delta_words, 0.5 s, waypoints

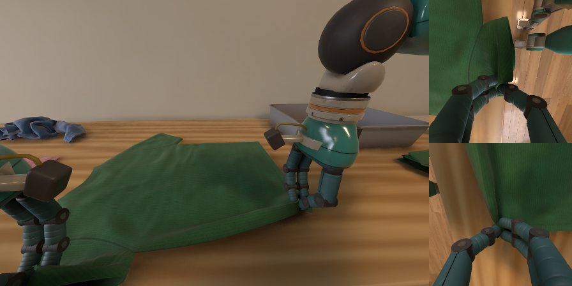R 155 206 193, 0 100 -1, -6 1 100, 0, tips 0 -6 146, 12 6 146, -12 7 146. L -196 193 81, 0 100 -2, 6 -2 -100, 0, tips 0 4 146, 12 -7 147, -12 -8 147. Base. Head -3 27. Camera 246, 0 45 89, 100 0 0

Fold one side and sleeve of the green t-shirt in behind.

R up 8 away 7 tipnear 3t500528482i500480490m500479489 L left 2 up 44 away 32 tipnear 3t500471481i500523487m500524487 B500500500
